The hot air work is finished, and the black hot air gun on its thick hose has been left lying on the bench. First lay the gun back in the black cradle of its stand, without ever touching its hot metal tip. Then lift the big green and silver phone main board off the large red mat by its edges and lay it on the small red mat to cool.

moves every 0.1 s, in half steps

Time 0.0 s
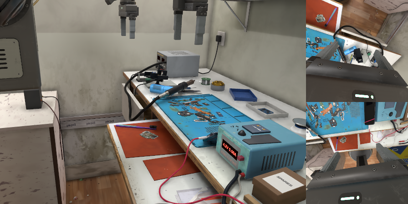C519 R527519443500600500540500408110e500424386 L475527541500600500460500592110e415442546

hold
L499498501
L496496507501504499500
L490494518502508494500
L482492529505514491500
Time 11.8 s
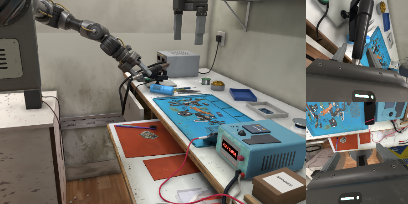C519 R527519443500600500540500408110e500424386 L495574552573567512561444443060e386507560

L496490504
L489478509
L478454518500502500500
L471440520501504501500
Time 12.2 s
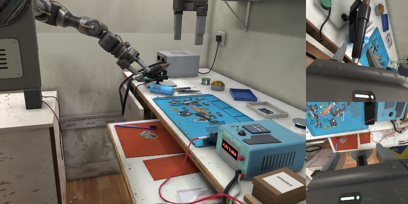C519 R527519443500600500540500408110e500425386 L494570554573568511560444443060e384505561

L474442496507518504500
L485462457513534506500
L501482426516546506500
L510498410519550506500
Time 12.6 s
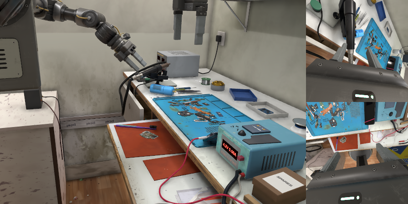C519 R527519443500600500540500408110e500425386 L490562548572569503550451429060e380501561

L515510401519552503500
L514512400518552500500
L512512399518552498500
L514510400517552496500
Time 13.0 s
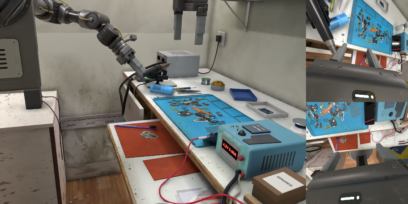C519 R527519443500600500540500408110e500424386 L493564527570570486519463409060e387503561

L514510400517552493500
L514510403516552491500
L514510400516552488500e547516496
L513512402516552485500
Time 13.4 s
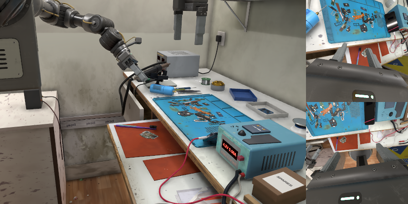C519 R527519443500600500540500408110e500425386 L496566510567569472488472405060e396507560

L513518402515550484500
L513532402514550481497
L513552407513546479500
L510572413513542479500
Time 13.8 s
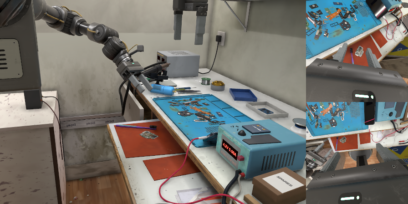C519 R527519443500600500540500408110e500425386 L499573490562564455452486413057e405514558

L508588427509536481500
L506596439507530483500
L504596453505524486500
L504586463505518488500
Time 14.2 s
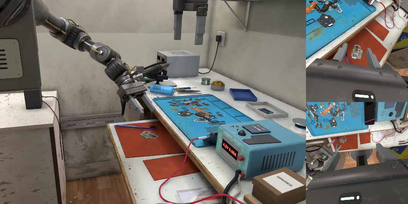C519 R527519443500600500540500408110e500425386 L500591478560560446435496424057e410528552

L503564476504512493500e516536479
L501542484502508494500e512520487
L501520493
L500508497
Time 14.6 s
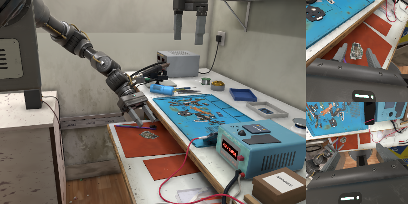C519 R527519443500600500540500408110e500424386 L500599475559559444431500427057e413533549

hold
hold
hold
L502504494
L505512488
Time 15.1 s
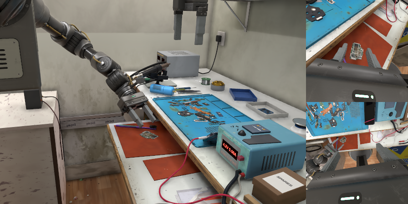C519 R527519443500600500540500408110e500425386 L501599475559559444431500427057e413534549

L510524480
L511532475500502500500
L509532481
L504526490
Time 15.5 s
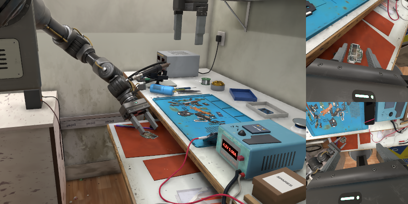C519 R527519443500600500540500408110e500425386 L502604471558559444431500428057e416538546

L501518499
L500512497
L500506500
hold
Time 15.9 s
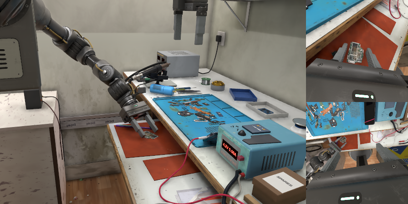C519 R527519443500600500540500408110e500425386 L503607471558558444431500428057e416539544

hold
L500500500
hold
L500502500
L500504500
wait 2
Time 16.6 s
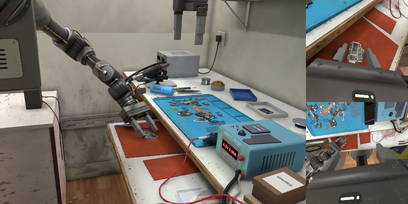C519 R527519443500600500540500408110e500425386 L503607471558558444431500428057e416539544

hold
L499502499500500500496
hold
hold
L500500500501500501496
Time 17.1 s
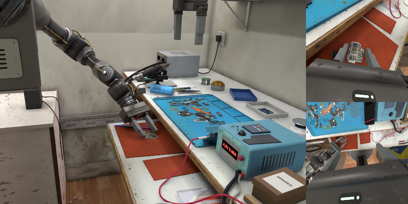C519 R527519443500600500540500408110e500425386 L502607471559558444431500428049e416540544

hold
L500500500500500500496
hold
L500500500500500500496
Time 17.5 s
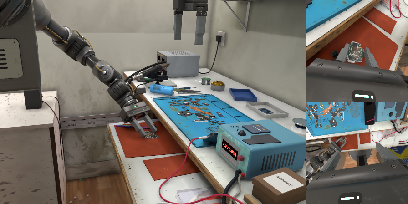C519 R527519443500600500540500408110e500425386 L502607471558559444431500428046e416540544

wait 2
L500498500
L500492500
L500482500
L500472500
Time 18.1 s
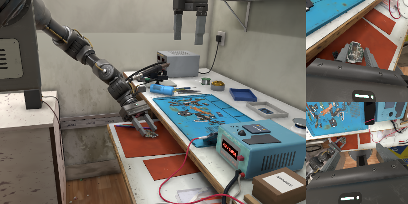C519 R527519443500600500540500408110e500425386 L502605471558559444431500428046e416539545

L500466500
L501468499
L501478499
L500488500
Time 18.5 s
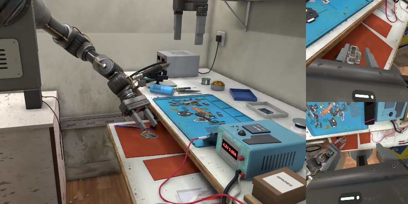C519 R527519443500600500540500408110e500425386 L502601471558559444431500428046e416536546

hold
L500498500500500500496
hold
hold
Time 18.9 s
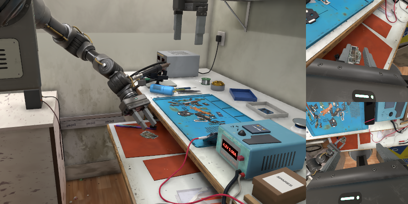C519 R527519443500600500540500408110e500425386 L502600471558559444431500428038e416536547

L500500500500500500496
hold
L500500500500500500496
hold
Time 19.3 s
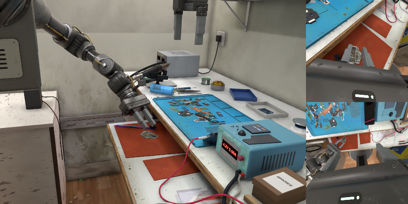C519 R527519443500600500540500408110e500425386 L502600471558559444431500428030e416536547

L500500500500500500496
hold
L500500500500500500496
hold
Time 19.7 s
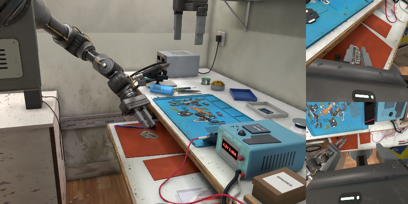C519 R527519443500600500540500408110e500425386 L503600471558559444431500428022e416536547

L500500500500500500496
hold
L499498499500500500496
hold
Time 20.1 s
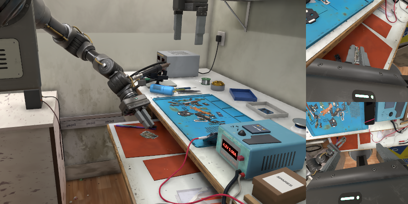C519 R527519443500600500540500408110e500425386 L502600471558559444431500428014e416536547

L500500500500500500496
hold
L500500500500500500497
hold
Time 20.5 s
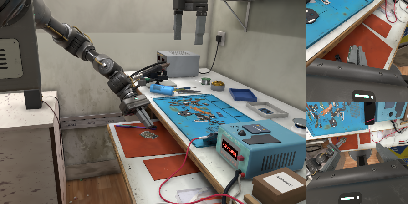C519 R527519443500600500540500408110e500425386 L502600471558559444431500428004e416536547

L500500500500500500540
L500500500500500500540
L500500500500500500540
L500498500500500500540
L500500500500500500539
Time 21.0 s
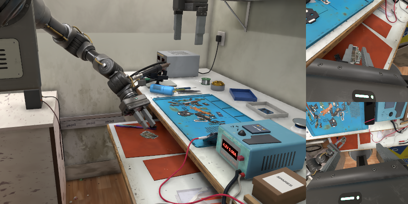C519 R527519443500600500540500408110e500425386 L502600471558559444431500428034e416536547

hold
hold
hold
hold
L500506500
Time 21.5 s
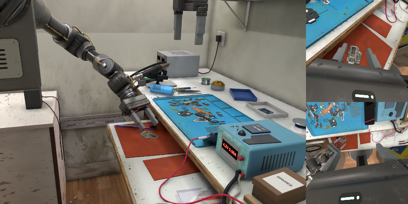C519 R527519443500600500540500408110e500425386 L502600471558559444431500428058e416536547

L500514500500498500500
L500526500
L500534500500498500500
L500532500500498500500
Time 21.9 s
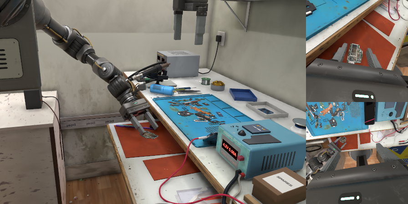C519 R527519443500600500540500408110e500425386 L503604471559559444431500427058e416538545

L501524499
L501516499
L499512499
L499508501
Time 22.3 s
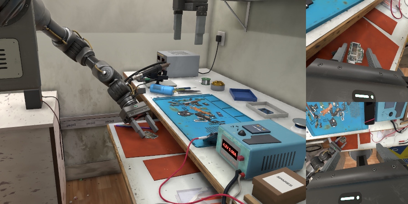C519 R527519443500600500540500408110e500424386 L503607471559558445432500427058e416540544

hold
hold
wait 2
L497506500501500501495
hold
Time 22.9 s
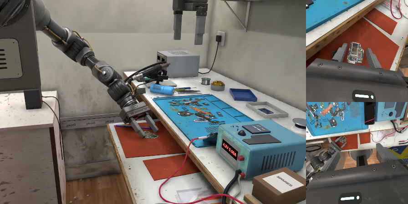C519 R527519443500600500540500408110e500425386 L503607471560558445432500427058e416540544

hold
L499506501501500501495
hold
L499506501501500501495
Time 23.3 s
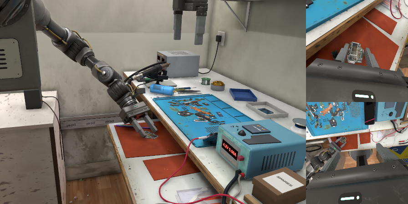C519 R527519443500600500540500408110e500425386 L503607471560558445432500427048e416540544

hold
L500506503501500501495
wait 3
L500500503
L500494503
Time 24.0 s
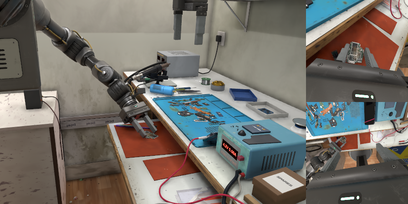C519 R527519443500600500540500408110e500425386 L503607471560558444432500427045e416540544

L499482501
L500470500
L499464499
L501468499
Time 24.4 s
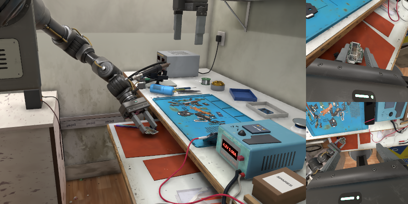C519 R527519443500600500540500408110e500425386 L502602471559559445432500427045e415538546

L501480499
hold
hold
hold
L502500489
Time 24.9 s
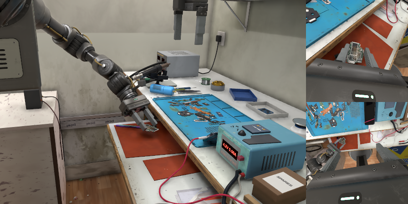C519 R527519443500600500540500408110e500424386 L503600471559559445432500427045e416537546

L505498473
L512498447
L520498424500498500500
L523498402
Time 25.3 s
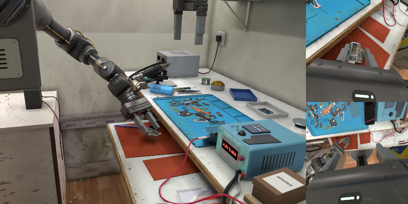C519 R527519443500600500540500408110e500425386 L505600463559559445432500427045e420540543

L526498392
L526496389e567532439
L529496386500498500500
L527496388
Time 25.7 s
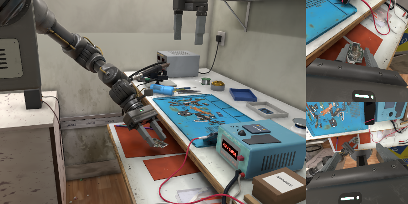C519 R527519443500600500540500408110e500424386 L510600441560559446433500426045e432547531

L528500391
L524510401
L520522414
L512534444
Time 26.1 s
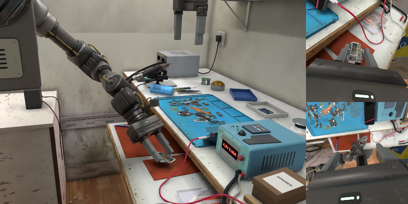C519 R527519443500600500540500408110e500424386 L515601422560559446433500426045e442553516

L505536473
L501530496
L499520501
hold
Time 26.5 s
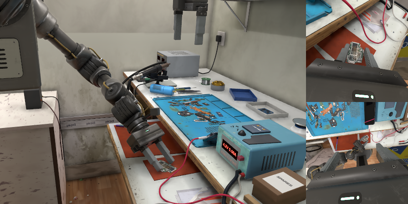C519 R527519443500600500540500408110e500424386 L516607419560558446433500426045e442556512

hold
L500502500
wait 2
L500502500501498501512
hold
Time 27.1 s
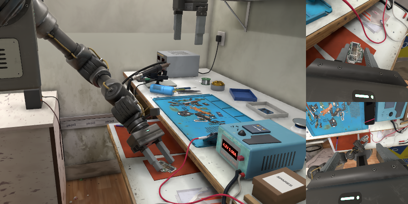C519 R527519443500600500540500408110e500424386 L516607419560558446433500426045e442557512

L500502500500500500500
hold
hold
hold
L500496500
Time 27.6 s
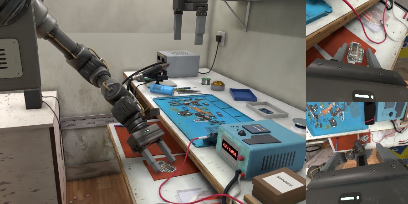C519 R527519443500600500540500408110e500424386 L516607419561558446433500425057e442557512

L500486500
L497466503
L495442506
L489424509
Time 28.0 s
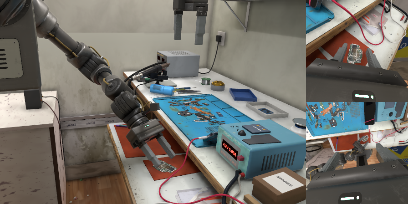C519 R527519443500600500540500408110e500424386 L515602419561559446433500425057e443554514

L488418511
L489426509
L492448506
L495470503
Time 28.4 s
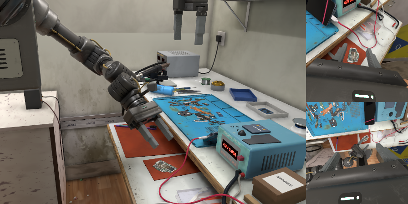C519 R527519443500600500540500408110e500424386 L513588421561559446433500425057e445548519

hold
hold
hold
hold
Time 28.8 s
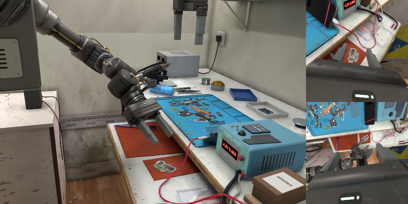C519 R527519443500600500540500408110e500424386 L513586421561559446433500425057e446547520

hold
hold
hold
hold
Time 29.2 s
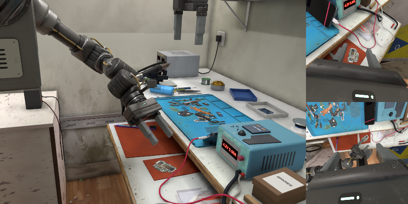C519 R527519443500600500540500408110e500424386 L513587421560559446433500425057e446547520

hold
hold
hold
hold
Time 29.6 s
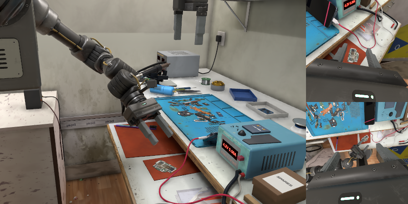C519 R527519443500600500540500408110e500424386 L513587421560559446433500425057e446547520

done
